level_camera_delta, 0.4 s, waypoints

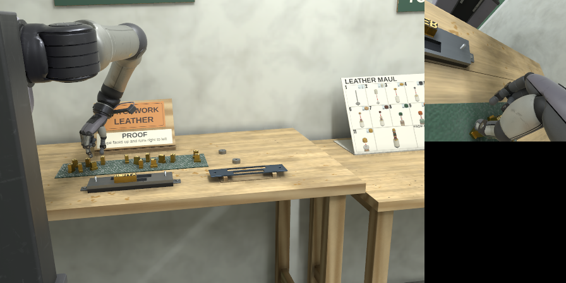R -362 374 1209, 0 100 -1, -60 -1 -80, 16, tips 13 19 104, 13 59 105, 5 36 62, -8 34 55. Base. Camera 435, -1 28 96, 100 3 0

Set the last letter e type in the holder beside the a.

R481501519501514501499t500500500i500500500m500500500r500500500 B500500500
